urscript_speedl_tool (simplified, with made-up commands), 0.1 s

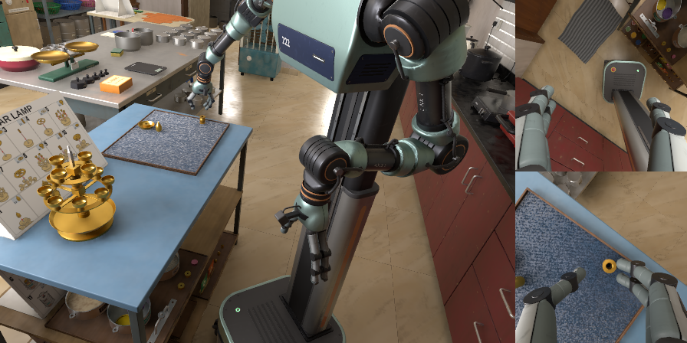R -201 648 1487, -14 94 30, 90 0 44, 43, tips 0 -31 146, 12 30 147, -12 30 147. L 152 545 530, 0 100 0, -43 0 90, 126, tips 0 75 145, 12 -74 147, -12 -74 147. Base. Camera 1526, 6 55 83, 99 -10 0

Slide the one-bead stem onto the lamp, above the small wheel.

right: speedl(in_tool([-0.024, 0.033, 0.091, 0.00, 0.00, 0.00]), a=5)
right: rq_move(167)
right: set_thumb([0.000, 0.000, 0.000])
right: set_index([0.000, 0.000, 0.000])
right: set_middle([0.000, 0.000, 0.000])
left: speedl(in_tool([0.000, 0.000, 0.000, 0.00, 0.00, 0.00]), a=5)
left: rq_move(0)
left: set_thumb([0.000, 0.000, 0.000])
left: set_index([0.000, 0.000, 0.000])
left: set_middle([0.000, 0.000, 0.000])
set_base([0.000, 0.000, 0.00])
